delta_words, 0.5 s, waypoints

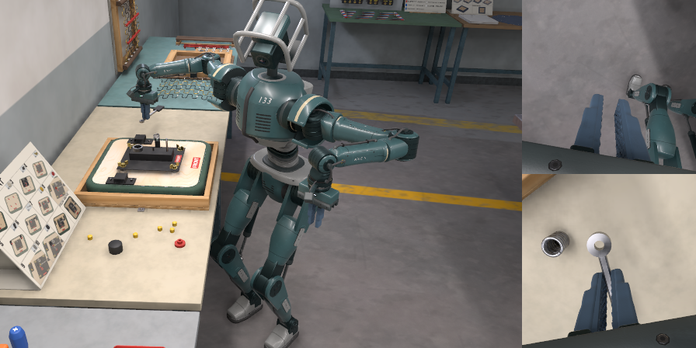R -488 926 2099, -1 100 0, -95 -1 32, 7. L 194 844 1197, 0 100 1, -78 -1 63, 14. Base. Camera 1030, 2 50 87, 100 -4 0

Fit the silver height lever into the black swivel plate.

R right 49 up 34 near 174 ccw 12 close 7 L right 0 B500500500
